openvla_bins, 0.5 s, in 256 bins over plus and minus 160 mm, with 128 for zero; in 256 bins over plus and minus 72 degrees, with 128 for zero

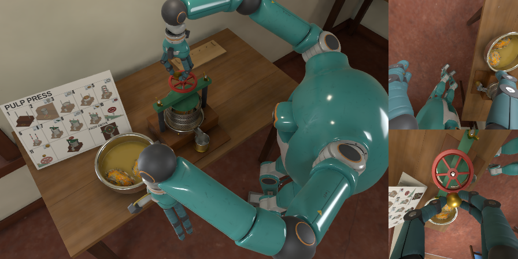R -59 -196 998, -1 57 82, 92 33 -22, 21, tips 0 -20 145, 12 17 146, -12 19 146. L -73 193 727, -2 56 83, -61 -66 43, 126, tips 0 88 137, 12 -87 139, -12 -87 139. Base. Camera 1104, 2 -56 -83

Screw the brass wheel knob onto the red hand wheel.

137 118 150 128 128 128 12 128 128 128 128 128 128 128 128 128 128 128 128 128 128 128 255 128 128 128 128 128 128 128 128 128 128 128 128
